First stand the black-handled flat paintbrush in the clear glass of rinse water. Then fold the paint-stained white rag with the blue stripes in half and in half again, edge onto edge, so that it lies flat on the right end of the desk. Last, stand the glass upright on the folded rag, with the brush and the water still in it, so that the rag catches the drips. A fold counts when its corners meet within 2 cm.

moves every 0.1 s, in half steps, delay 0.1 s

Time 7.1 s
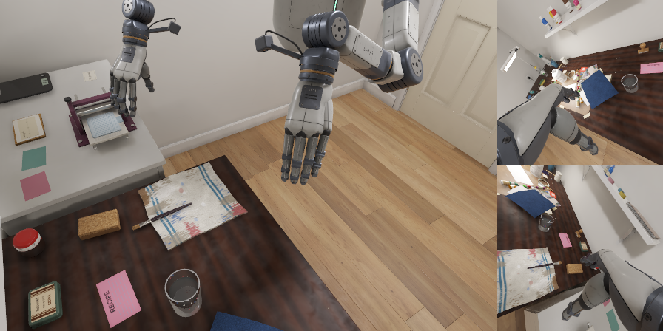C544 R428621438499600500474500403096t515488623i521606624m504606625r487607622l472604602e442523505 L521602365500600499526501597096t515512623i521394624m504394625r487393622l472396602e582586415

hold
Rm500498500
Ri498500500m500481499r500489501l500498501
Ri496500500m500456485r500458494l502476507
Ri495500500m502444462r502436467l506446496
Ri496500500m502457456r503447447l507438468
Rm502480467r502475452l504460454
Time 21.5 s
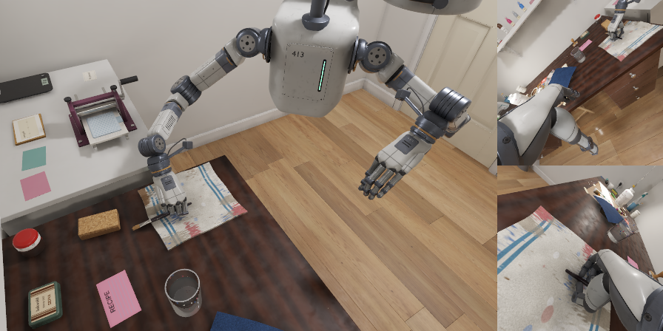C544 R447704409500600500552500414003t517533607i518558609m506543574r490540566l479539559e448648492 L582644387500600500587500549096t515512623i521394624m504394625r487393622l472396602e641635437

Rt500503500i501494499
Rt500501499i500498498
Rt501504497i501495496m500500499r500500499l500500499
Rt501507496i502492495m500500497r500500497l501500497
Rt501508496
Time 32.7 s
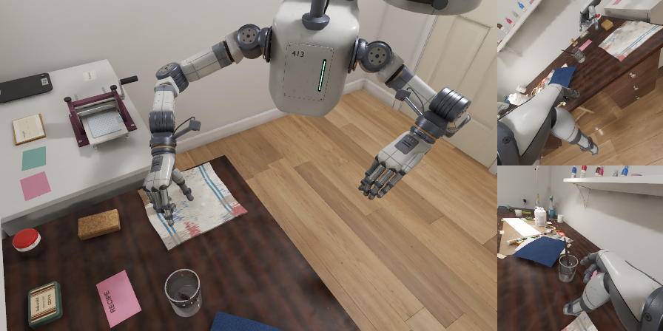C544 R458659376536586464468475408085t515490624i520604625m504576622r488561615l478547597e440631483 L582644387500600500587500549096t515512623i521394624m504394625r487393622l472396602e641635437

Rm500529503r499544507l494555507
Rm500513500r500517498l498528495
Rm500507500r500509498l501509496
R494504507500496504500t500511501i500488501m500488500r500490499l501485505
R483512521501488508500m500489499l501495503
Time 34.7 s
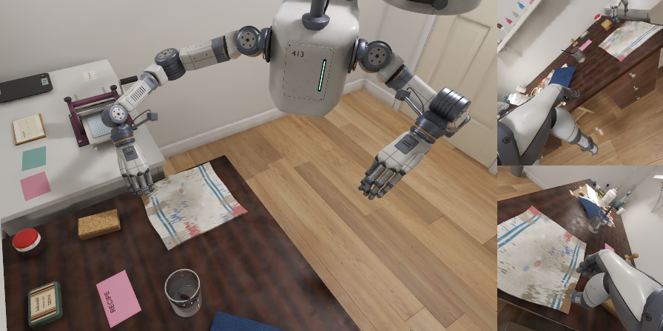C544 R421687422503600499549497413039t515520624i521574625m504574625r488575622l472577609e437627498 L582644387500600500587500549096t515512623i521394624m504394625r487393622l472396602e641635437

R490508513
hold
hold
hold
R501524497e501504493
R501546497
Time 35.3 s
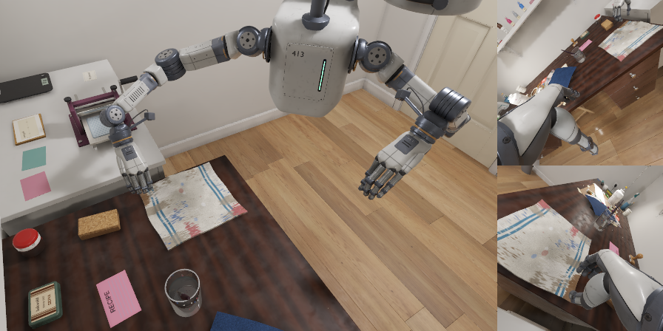C544 R419689425501600500553500415040t515520624i521574626m504574625r488575622l472577609e437627497 L582644387500600500587500549096t515512623i521394624m504394625r487393622l472396602e641635437

R501546497
R501536497
R502528499
R500522500
R500512500
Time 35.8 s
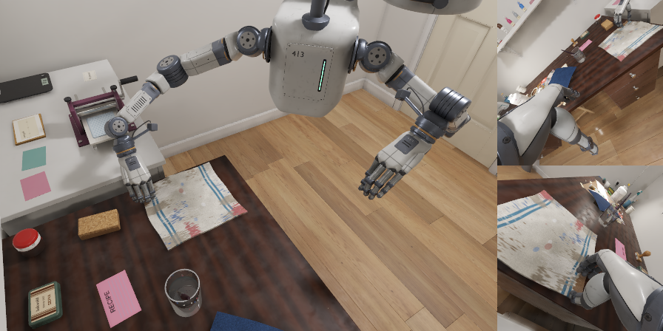C544 R419700424501600500553500415040t515520624i521574625m504574625r488575622l472577609e439632494 L582644387500600500587500549096t515512623i521394624m504394625r487393622l472396602e641635437

hold
Ri500501500
Rt499500500m500501500
Rt499505500i500495500m500495500r500495500l500494500
hold
Rt500505500r500495500
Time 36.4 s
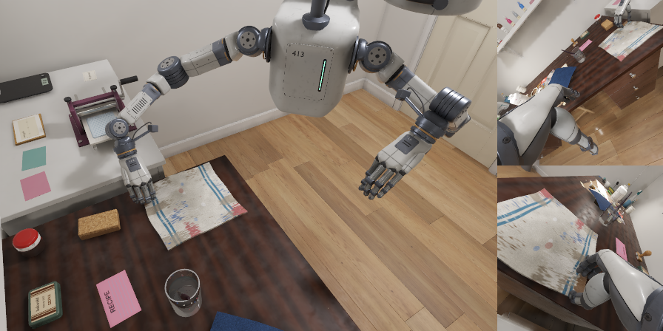C544 R419700424501600500553500415035t515521625i521571626m504571625r488572622l472572609e439632494 L583644388500600500587500549096t515512623i521394624m504394625r487393622l472396602e641635437

Rt500505500i500494500m500495500r500495500l500495500
Rt500505500i500495500m500495500r500495500l500495500
R501508502500500500500t500505500i500494500m500495500r500495500l500495500
Rt500506500i500494500m500495500r500495500l500495500
Rt500506500i500494500m500495500r500495500l500495500
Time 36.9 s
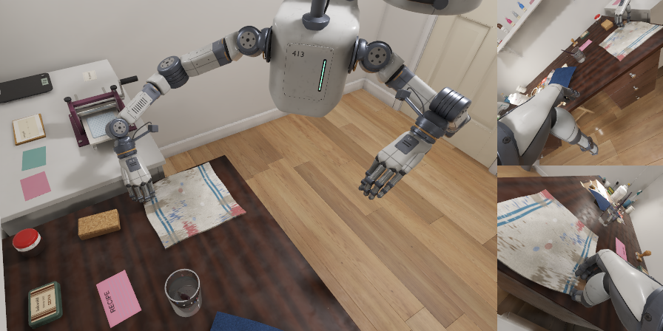C544 R419700424500600500553500415026t515524625i521565626m504565625r488565622l472566609e439632494 L583644388500600500587500549096t515512623i521394624m504394625r487393622l472396602e641635437

Rt500506500i500494500m500495500r500495500l500495500
Rt500507499i500493499m500495500r500495500l500495500
Rt500507499i500493499m500495500r500495500l500495500
Rt500507499i500493499m500495500r500495500l500495500
Ri500495500m500495500r500495500l501495500
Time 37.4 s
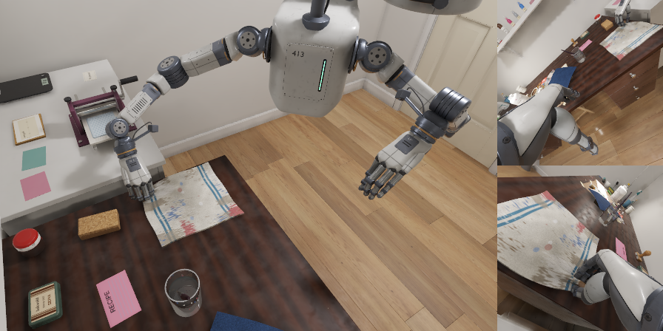C544 R419700424500600500553500415009t514532624i521555625m504557625r488557622l472558609e439632494 L582644387500600500587500549096t515512623i521394624m504394625r487393622l472396602e641635437

Rt501505500i500495500m500495500r500495500l501495500
Rt501505500i500495500m500495500r500495500l501495500
Rt501506500i500494499m500495500r500495500l500495500
Rt500502500i500494499m500495500r500495500l500496500
Rt500504499i500496499r500496500
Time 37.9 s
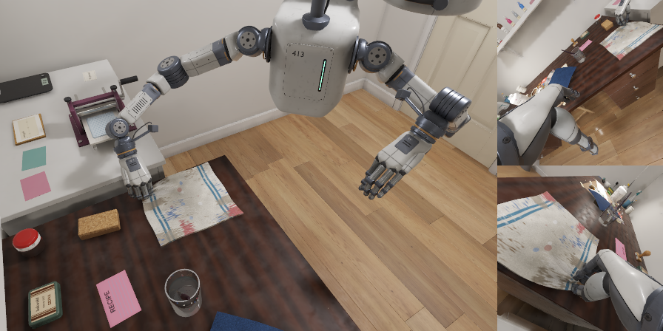C544 R419700424500600499553499415003t515533626i521551626m504552626r488550622l472550609e439632494 L583644388500600500587500549096t515512623i521394624m504394625r487393622l472396602e641635437

Rt501516495i499491497m500496498
Rt503526490i498486494m500494496
R499506503t504534486i498482492m501492495
R501492497
R505474491
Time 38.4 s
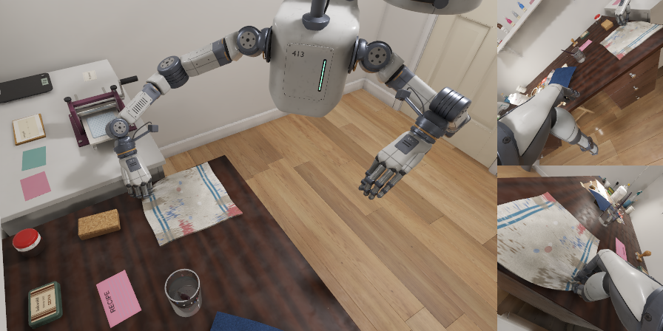C544 R419699424500600500553500415001t515535625i520551626m504551626r488547622l473549609e439631494 L582644387500600500587500549096t515512623i521394624m504394625r487393622l472396602e641635437

R508460488
R507454486
R505456487
R504464489
R504480494
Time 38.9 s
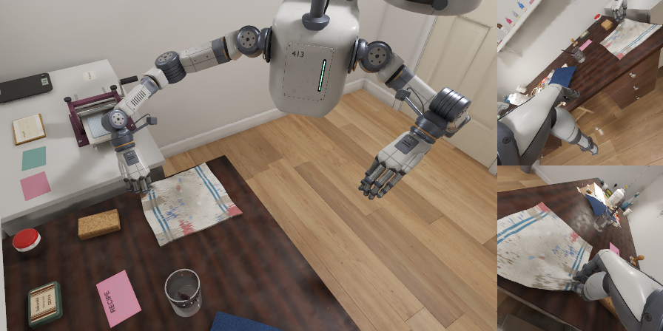C544 R421688421500600500553500415001t515535625i521551626m505552626r488547622l473549609e438627495 L582644387500600500587500549096t515512623i521394624m504394625r487393622l472396602e641635437

hold
hold
hold
R505480482500502500500
R513460464
R518450451500504500500
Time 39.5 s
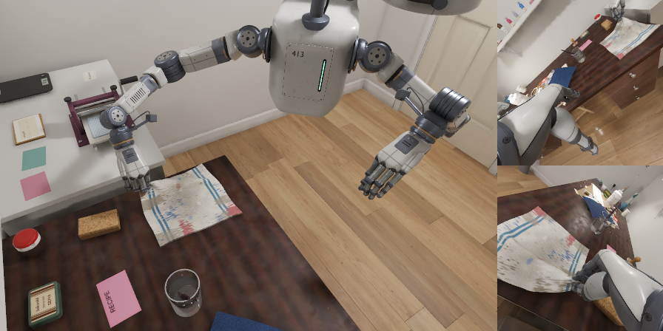C544 R422683416500600500552500414001t515536625i521551626m505552626r488547622l473549609e437627493 L582644387500600500587500549096t515512623i521394624m504394625r487393622l472396602e641635437

R522454445500506500500
R523472438
R525498432500504500500
R525524432500506500500
R523538438
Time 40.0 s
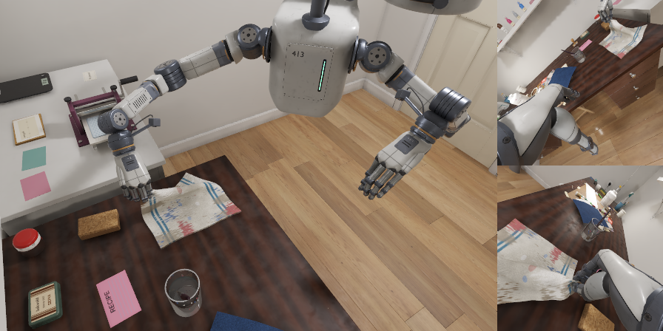C544 R429679399500600500548500412001t515536625i521551626m505552626r488547622l473549609e441629479 L582644387500600500587500549096t515512623i521394624m504394625r487393622l472396602e641635437

R521544449498502501500
R517544458498502501500
R511544471
R506542480
R506540484
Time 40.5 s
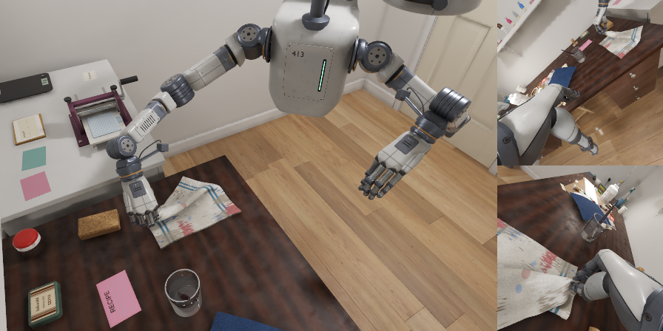C544 R433691389500600500547500412001t515536625i521551626m505552626r488547622l473549609e447634468 L582644387500600500587500549096t515512623i521394624m504394625r487393622l472396602e641635437

R505534487500502500500
R503520492t502522491i499490496m500497497r499505500l499505501
R499506498t501503497i500506499m499509499r500510500l498511501
Rt500490499i500516500m499515499r500518500l499519501
Rt500487500i500518499m500516500l500516500
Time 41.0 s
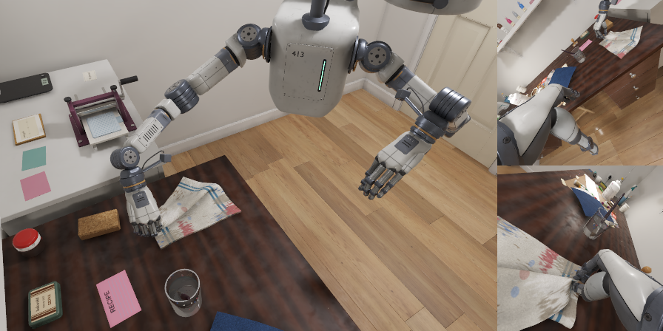C544 R434696387501600500546500411007t515536623i521556625m504559625r487556622l471559610e450635464 L582644387500600500587500549096t515512623i521394624m504394625r487393622l472396602e641635437

Rt500485501i500517499m500512500r500509499l501509499
Rt500494500i500507499m500505500r500507500l501506499
Rt500499500i500501500m500501500
hold
hold
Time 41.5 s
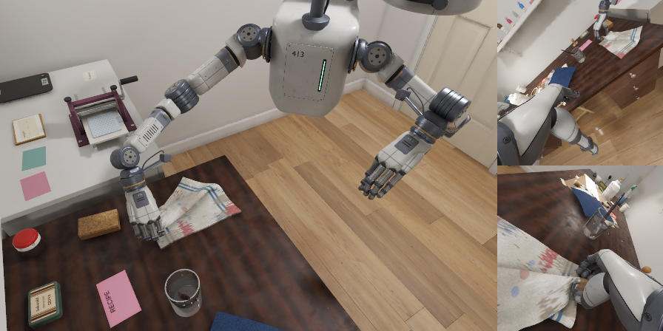C544 R434696387500600500546500411031t515524624i521570625m504570625r488569622l472571609e450635464 L582644387500600500587500549096t515512623i521394624m504394625r487393622l472396602e641635437

R502478505500498500500
R504454514500496500500t500495500i500505500m500505500r500506500l500505500e474484531
R508440529500490500500
R515442544500486500500t500496500m500504500
R520452566500478500500
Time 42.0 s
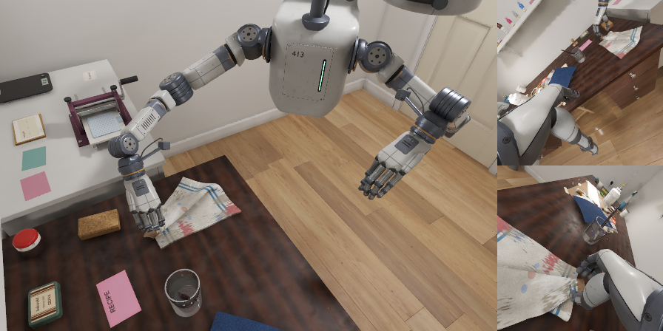C544 R436684393500600500552500414040t515520624i521574625m504574625r488575622l472576609e443632474 L582644387500600500587500549096t515512623i521394624m504394625r487393622l472396602e641635437

R525464583500472500500
R529474592500468500500
R530482594501468497500
R529498592501468497500
R527514591500470500500
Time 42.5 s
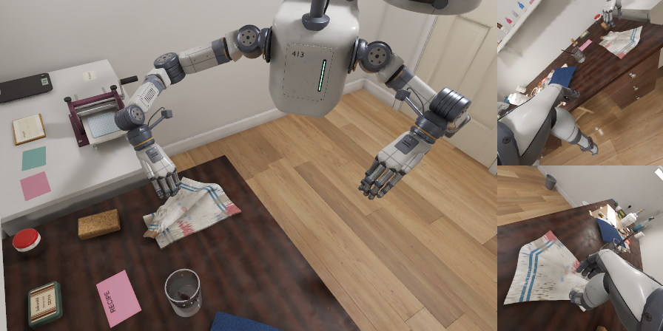C544 R442678415500600500572500430040t515520624i521575625m504574625r488575622l472576609e438627492 L582644387500600500587500549096t515512623i521394624m504394625r487393622l472396602e641635437

R526532585500474500500
R524546575502478499500
R517544560502484499500
R511532541499488498500
R508518523
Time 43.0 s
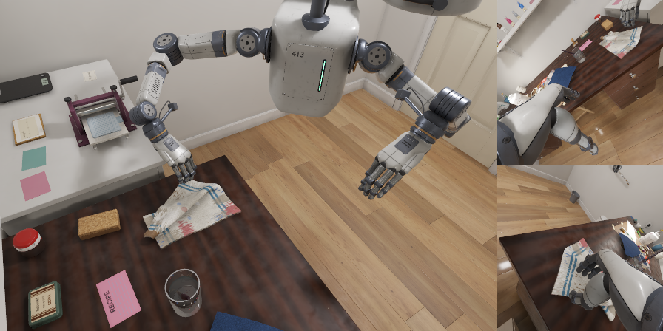C544 R449688436500600499585500447040t515520624i521575625m504574625r488575622l472576609e436617507 L582644387500600500587500549096t515512623i521394624m504394625r487393622l472396602e641635437

R502506505
hold
hold
R503524501500498500500
R507546501500496500500e503526486
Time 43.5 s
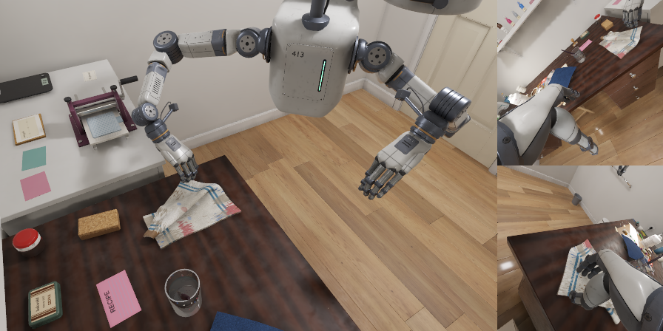C544 R449690437500600499586499449040t515520624i521575625m504574625r488575622l472576609e436618507 L582644387500600500587500549096t515512623i521394624m504394625r487393622l472396602e641635437

R506546499502496499500e503524486
R504534498e503518492
R503528501501498502500
R500522500
R500512500
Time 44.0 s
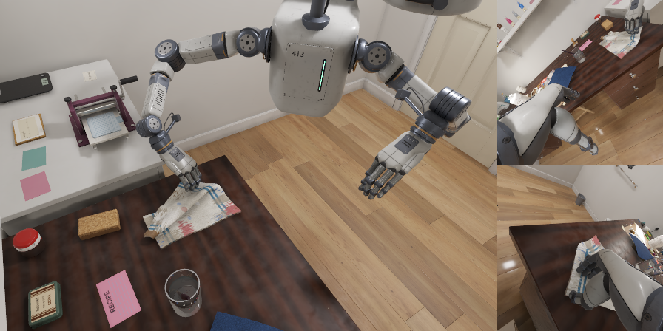C544 R450700437500600500587500451040t515519624i521574625m504574625r488575622l472576609e437624504 L582644387500600500587500549096t515512623i521394624m504394625r487393622l472396602e641635437

hold
R498506501500500500500
Ri500500501
Rt500506500i500496500m500496500r500495500l501496500
hold
Rt500505500i500495500r500495500l500495500
R501506502t500504500i500496500m500496500r500495500l500496500
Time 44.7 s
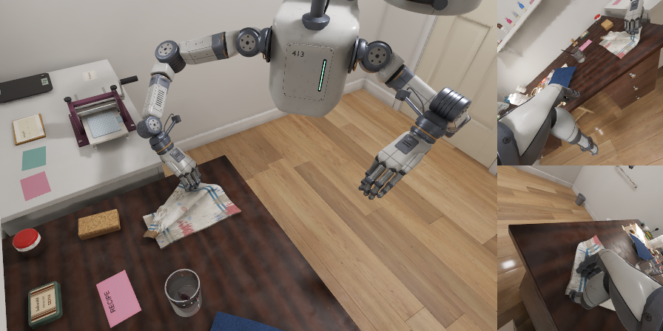C544 R450700437500600500587500451034t515523624i521572625m504571625r488571622l473573609e437624504 L582644387500600500587500549096t515512623i521394624m504394625r487393622l472396602e641635437

Rt500504500i500496500m500496500r500495500l500496500
Rt500504500i500495500r500495500l500495500
Rt500505500i500495500m500496501r500495500l500495500
Rt500505500i500495500m500496501r500495500l500495500
Rt500505500i500495500m500496500r500495500l500494500
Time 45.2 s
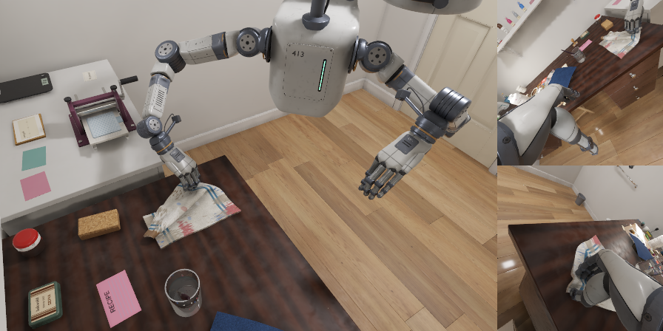C544 R450700437500600500587500451025t515526625i521566625m504566625r488564622l472566609e437624504 L582644387500600500587500549096t515512623i521394624m504394625r487393622l472396602e641635437

Rt500505500i500495500m500495500r500494500l500494500
Rt500505500i500495500m500495500r500494500l500494500
Rt500506500i500494500m500495500r500494500l500494500
Rt500506500i500494500m500495500r500494500l500494500
Rt500506500i500494500m500495500r500494500l500494500
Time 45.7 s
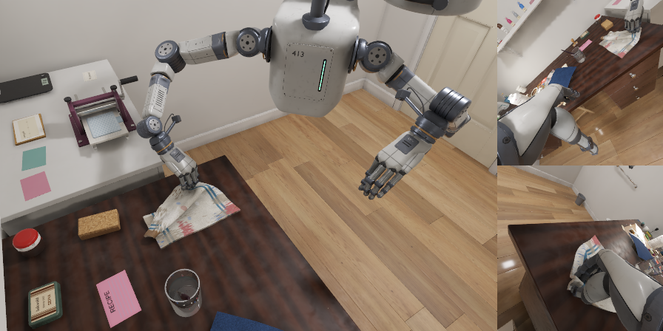C544 R450700437500600500587500451014t515531625i521560626m504559625r488556622l472558610e437624504 L582644387500600500587500549096t515512623i521394624m504394625r487393622l472396602e641635437

Rt500507499i500494499m500495500r500494500l501494500
Rt500507499i500493499m500495500r500494500l501494500
Rt500508499i500494499m500495500
Rt500503499i500494499m500495500
Ri500499499m500494499
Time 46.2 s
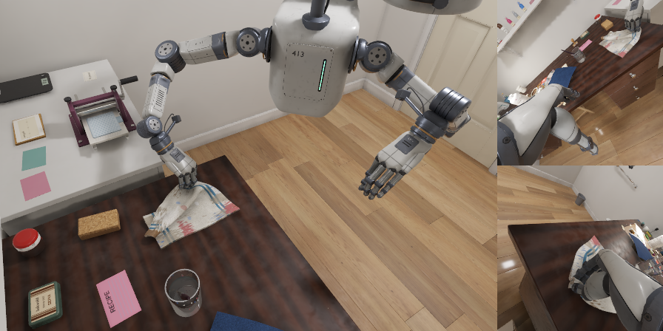C544 R450700437500600500587500451003t515535626i521554626m504553626r487547622l473549610e437624504 L583644388500600500587500549096t515512623i521394624m504394625r487393622l472396602e641635437

Rt500506498i500497499m500498499
Rt501517495i499492497m500497498
Rt503527490i499487495m500495496
R499504503t504534486i498483493m501492496
R502490499m501492496
R507474497
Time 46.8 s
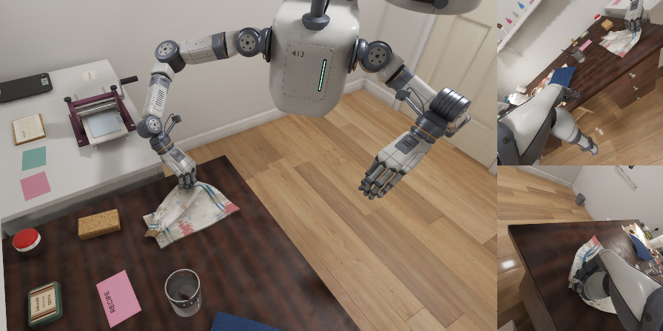C544 R451699437500600500587500451000t514537625i518553626m504552625r487547622l473549610e437623505 L582644387500600500587500549096t515512623i521394624m504394625r487393622l472396602e641635437

R509460492t505531486
R511454491
R511458491t505532485i503481492
R510466493
R505480496
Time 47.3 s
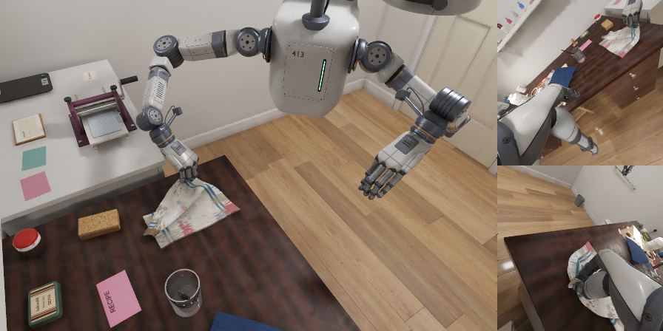C544 R453689435500600500587500451000t514538625i517554626m504552625r487547622l473549610e436619505 L582644387500600500587500549096t515512623i521394624m504394625r487393622l472396602e641635437

Rm501491496
R500500500
hold
hold
R505488487500508500500
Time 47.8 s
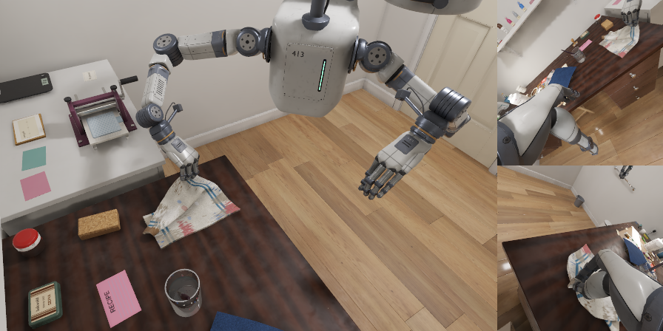C544 R454687434500600500587500451000t514538625i517554626m505552626r487547622l473549610e436618506 L582644387500600500587500549096t515512623i521394624m504394625r487393622l472396602e641635437

R512472473500518500500
R521462463499524498500
R526460456499530498500
R536472452500532500500
R545490452500532500500
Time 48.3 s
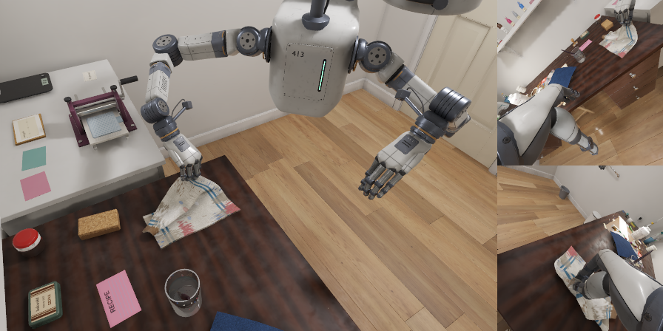C544 R460679424500600500573500432000t514538625i517554626m505552626r487547622l473548610e436619503 L582644387500600500587500549096t515512623i521394624m504394625r487393622l472396602e641635437

R550512459500528500500
R553524466500524500500
R554530470499520498500
R552532473499518498500
R544530481500514500500
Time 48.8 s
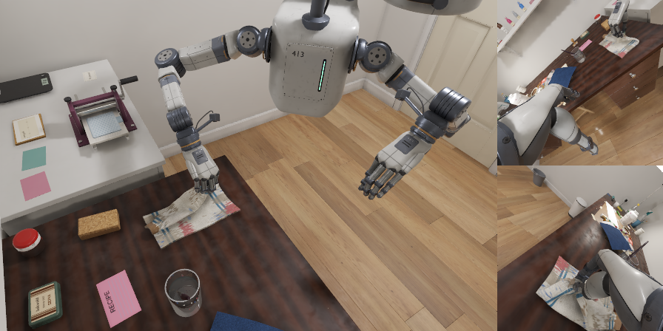C544 R474685414500600500556500417000t513538625i517554626m505552626r487547622l473548610e438629496 L582644387500600500587500549096t515512623i521394624m504394625r487393622l472396602e641635437

R534526487500508500500
R530524493
R524520496
R516512497
hold
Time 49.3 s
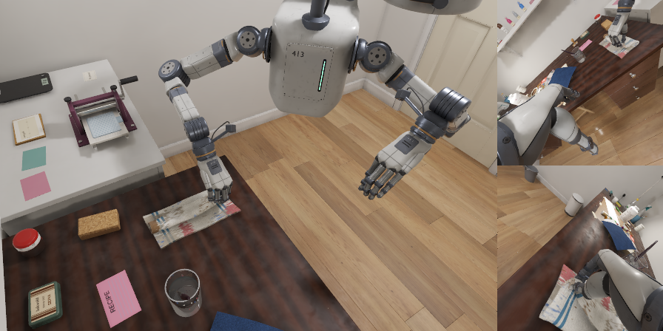C544 R482691412500600500554500416000t513538625i517554626m505552626r487547622l473548610e440635492 L582644387500600500587500549096t515512623i521394624m504394625r487393622l472396602e641635437

hold
hold
R499508512
R497516519
R498522516
R499524507
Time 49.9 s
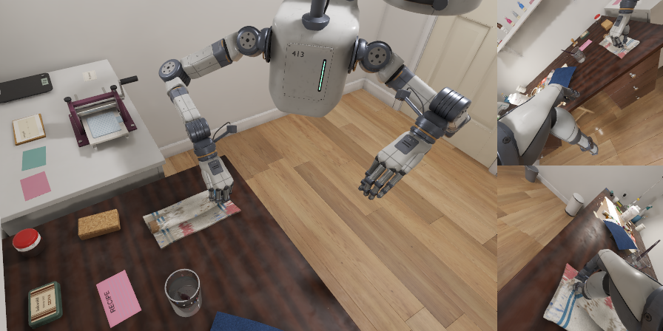C544 R482692414500600500554500416000t513538625i517554626m505552626r487547622l473548610e440634494 L582644387500600500587500549096t515512623i521394624m504394625r487393622l472396602e641635437

R498516501
hold
R500500500
hold
R500498500
R497490503
R494482507
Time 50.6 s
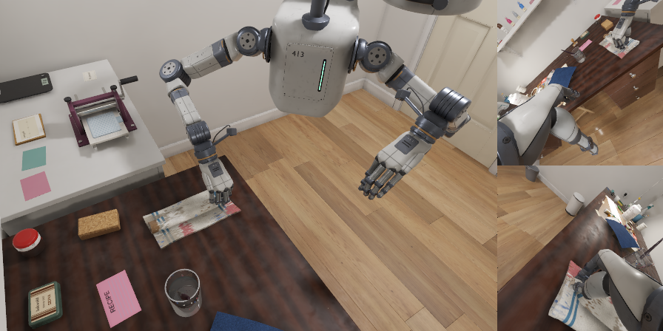C544 R481695415500600500554500416000t513538625i517554626m505552626r487547622l473548610e440634495 L582644387500600500587500549096t515512623i521394624m504394625r487393622l472396602e641635437

R494496507
R497514503t505531486l500501500
R500516500t504522491i503489495m499497497r499506500l499505500
Rt502502497i503503499m499508499r500513500l497515501
Rt502488499i503514499m499516500r500520500l498520500
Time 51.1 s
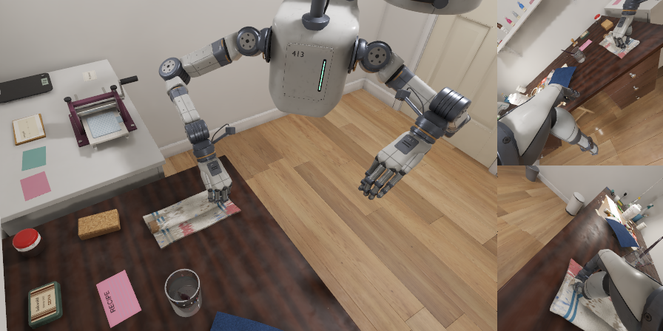C544 R480696416500600500554500416000t514538625i518554626m505553626r487547622l473550610e440634496 L582644387500600500587500549096t515512623i521394624m504394625r487393622l472396602e641635437

Rt501485500i502515499m500515500r500515500l500516500
Rt500483500i502515499m500512500r501509499
Rt500493500i501506500m500504500r500506500l502505499
Rt500499500i500501500
R498496501
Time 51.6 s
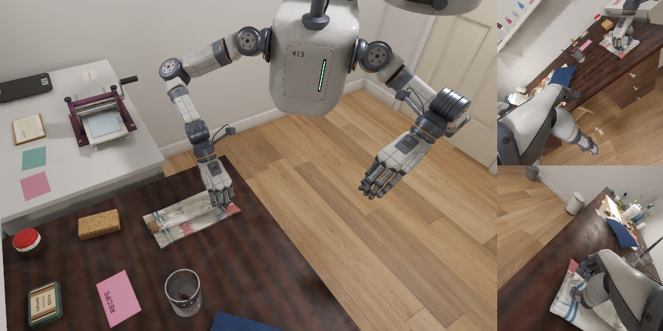C544 R481696416500600500554500416033t515523624i522571625m504570625r488567621l472570610e440634496 L582644387500600500587500549096t515512623i521394624m504394625r487393622l472396602e641635437

R496472506
R487450510t500506500i500496500m500494500r500493500l500494500
R455452507t500512500i500490500m500488500r500487500l500488500
R424468501i500490500m500488500
R404484496t500504500i500490500m500494499r500493499l500495500
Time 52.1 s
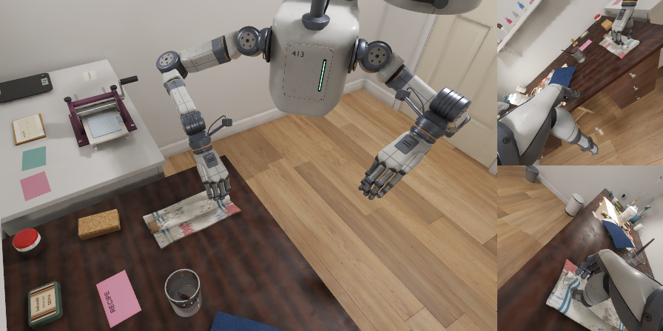C544 R476688418500600500554500416022t515529624i521566625m504565626r487564622l472566609e438628498 L582644387500600500587500549096t515512623i521394624m504394625r487393622l472396602e641635437

R398496492t500503500i500496500m500497499l500498500
R414502492t500501500i500501500l500499500
R437502495t501510497i499498498m500496499
R466502497t500503499i500498500m501500500
Rt501511496i500493498m500498499
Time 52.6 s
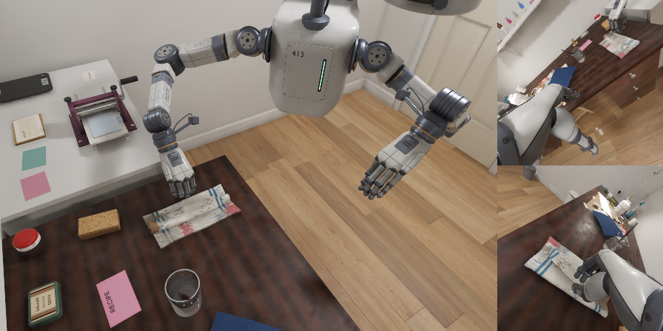C544 R452686416501600500554500416003t516539623i521558624m504556624r487557621l472560609e437625500 L582644387500600500587500549096t515512623i521394624m504394625r487393622l472396602e641635437

R500500500t501516493i500490497m500497498
Rt499498501i500502501m500501501
R500504500i500503501m500502501
R503520503t500490503i500503501m500504502
R508540503t501500500i500499499m500499500
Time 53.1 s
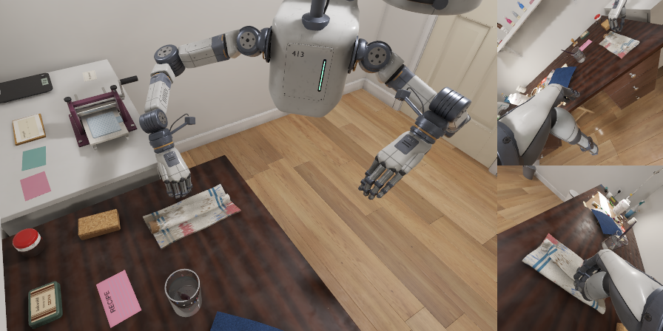C544 R451687416501600500554500416001t515540623i521557625m504557625r487557621l472560609e437625500 L582644387500600500587500549096t515512623i521394624m504394625r487393622l472396602e641635437

R509550500t500498501i500500501m500500501
R512548497
R516530482
R522512466
R525500458
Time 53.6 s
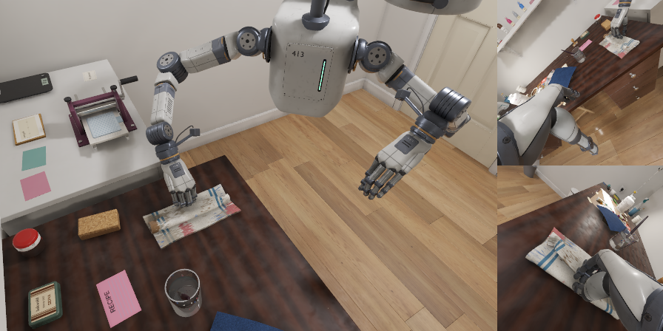C544 R454697415501600500554500416005t515537624i521557626m504557626r487557621l472560609e439631497 L582644387500600500587500549096t515512623i521394624m504394625r487393622l472396602e641635437

R525498458
R527498458e509514461
R525500458
R525500456
R525500458
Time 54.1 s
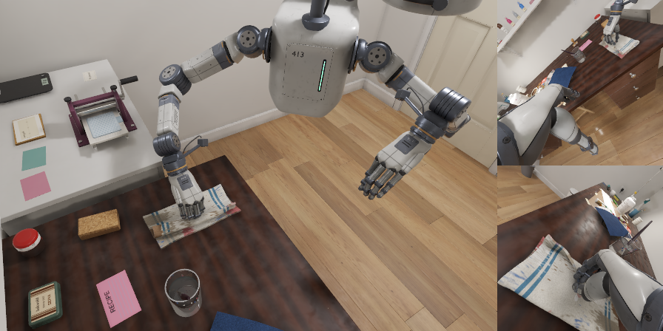C544 R462697402500600500554500416005t515537624i521557626m504557626r487557621l472560609e443637485 L582644387500600500587500549096t515512623i521394624m504394625r487393622l472396602e641635437

R525498458
R525498458
R524494461
R521484467
R513468479
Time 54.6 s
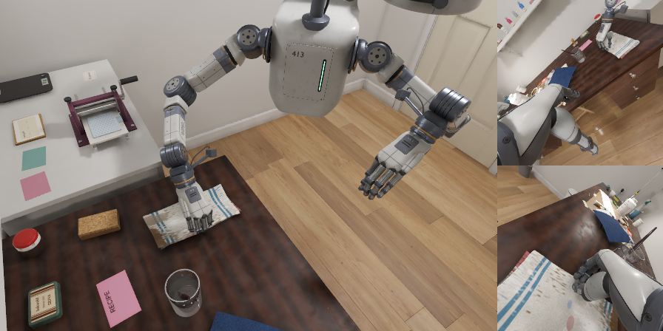C544 R469696391500600500554500416005t515537624i521557626m504557626r487557621l472560609e447640474 L582644387500600500587500549096t515512623i521394624m504394625r487393622l472396602e641635437

R502460495
R500470500
hold
hold
hold
